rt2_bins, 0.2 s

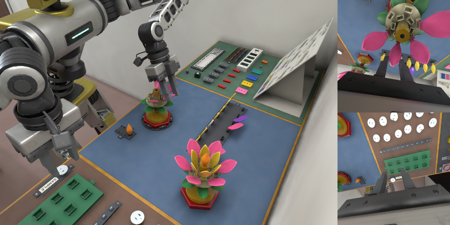R 300 -330 237, 0 0 -100, -21 -98 0, 38. L 375 72 150, 39 -12 -91, 25 97 -2, 30. Base. Camera 607 -522 633, -28 69 -66, 92 39 1

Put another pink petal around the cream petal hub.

0 128 128 128 128 128 128 166 128 128 128 128 128 128 151 128 128 128
